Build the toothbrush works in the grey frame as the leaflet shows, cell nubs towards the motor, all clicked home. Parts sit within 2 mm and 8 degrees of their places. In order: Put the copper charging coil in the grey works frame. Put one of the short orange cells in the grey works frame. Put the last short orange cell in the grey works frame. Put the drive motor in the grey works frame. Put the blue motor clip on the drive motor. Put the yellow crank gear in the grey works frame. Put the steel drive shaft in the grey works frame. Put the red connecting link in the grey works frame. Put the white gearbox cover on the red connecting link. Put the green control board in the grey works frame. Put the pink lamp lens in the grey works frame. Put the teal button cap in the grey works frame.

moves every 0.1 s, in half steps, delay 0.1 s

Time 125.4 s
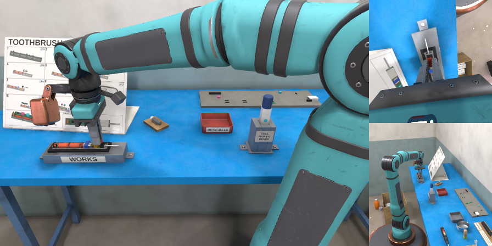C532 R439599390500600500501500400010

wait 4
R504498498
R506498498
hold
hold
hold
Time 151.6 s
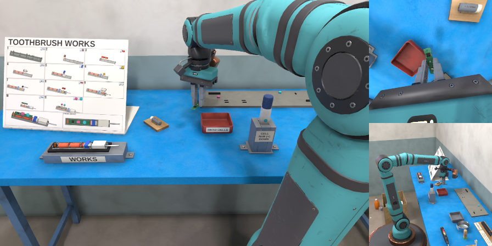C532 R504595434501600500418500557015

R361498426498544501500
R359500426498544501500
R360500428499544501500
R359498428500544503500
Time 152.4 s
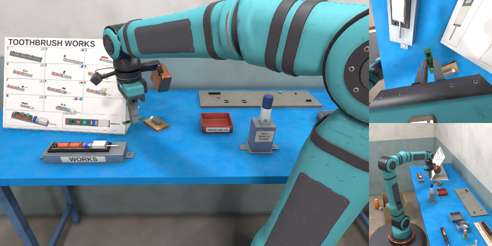C532 R455595408501600501460500592015

R361500428499544502500
R371500432499540502500
R383498438498536501500
R401498448498530502500
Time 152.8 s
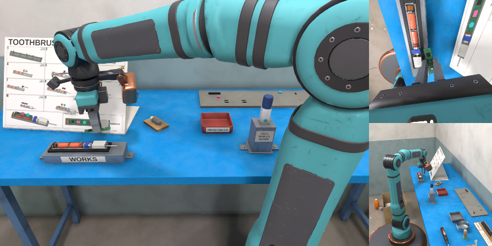C532 R431595396501600501485499599015

R420498457498526502500
R443504470500520502500
R463510479500514502500
R482512489
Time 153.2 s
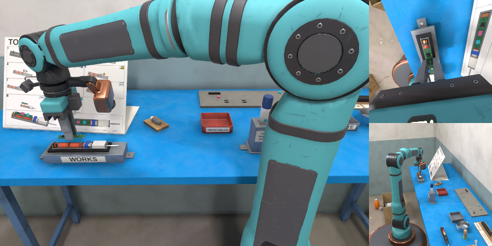C532 R420596390501600500499500600015

R494510496
hold
hold
hold
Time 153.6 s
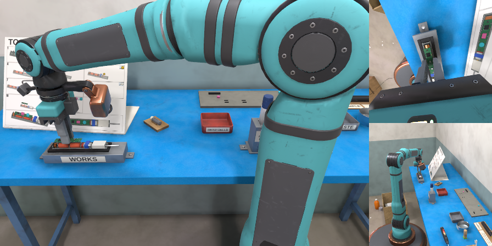C532 R419598390500600500499500600015

hold
hold
R504498498
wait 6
R502500498
R502502498
R502506498
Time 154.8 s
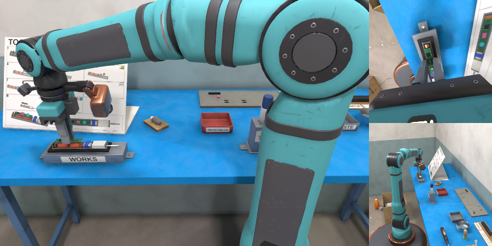C532 R419598390500600500499500600015

R502506498
R502506498
hold
hold
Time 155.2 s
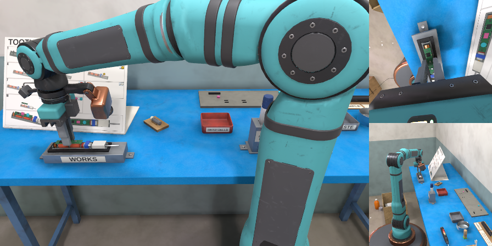C532 R419600390500600500499500600015

hold
R502502498500498500500
R502508498
R502516498
R502526498
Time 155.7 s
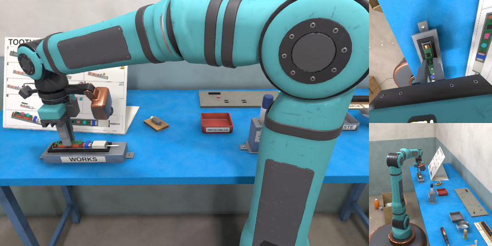C532 R419600390500600500499500600015

R502528498
R502524498
R502510498
R502496498
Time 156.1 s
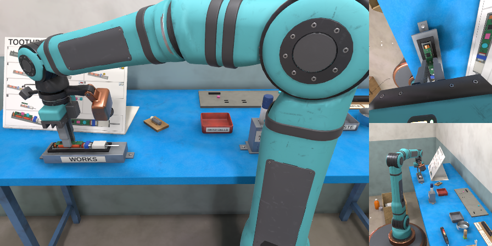C532 R419600390500600500499500600015

R502492498
R502492498
hold
hold
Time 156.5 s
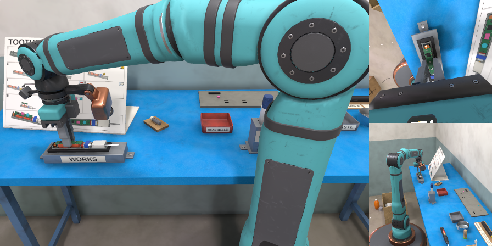C532 R419600390500600500499500600015

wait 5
R500498498
R500500498
R500502498
hold
